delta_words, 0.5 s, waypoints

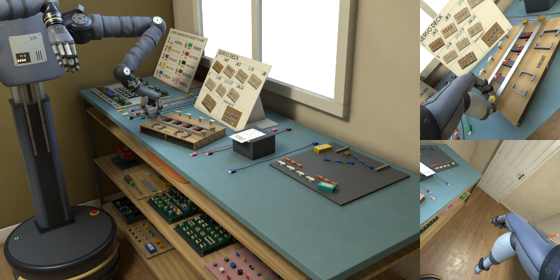R -500 376 1579, 0 100 0, 52 0 -85, 96, tips 15 -12 123, 21 106 124, 4 106 125, -13 107 122, -28 104 102. L -280 681 1875, -1 100 1, -94 0 -34, 13, tips 16 -32 124, 24 -60 125, 6 -60 124, -10 -43 56, -22 -42 51. Base. Camera 1544, -2 40 92, 100 5 0

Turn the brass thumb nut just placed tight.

R right 0t500500500 L right 1 up 1 cw 8 close 12t500482494i498508498m500505498r500500500l500500500 B500500500
